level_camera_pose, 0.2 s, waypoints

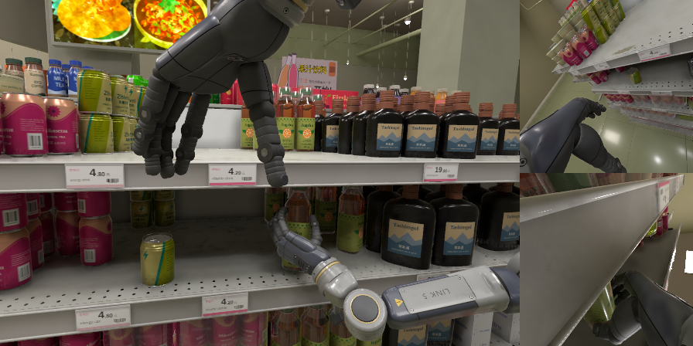R 85 185 640, 10 -56 83, -99 0 11, 52, tips 13 11 124, 20 79 125, 3 77 125, -12 70 121, -28 74 109. L -36 30 271, 0 100 0, 85 0 -53, 96, tips 15 12 123, 21 -106 124, 4 -106 125, -13 -107 122, -28 -104 102. Camera 299, 0 13 99, 100 -2 0
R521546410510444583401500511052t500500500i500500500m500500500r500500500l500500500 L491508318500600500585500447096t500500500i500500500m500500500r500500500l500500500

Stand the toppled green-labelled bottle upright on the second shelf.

R521546411511445583401501514037t503536491i501478496m501488497r500497500l500501500
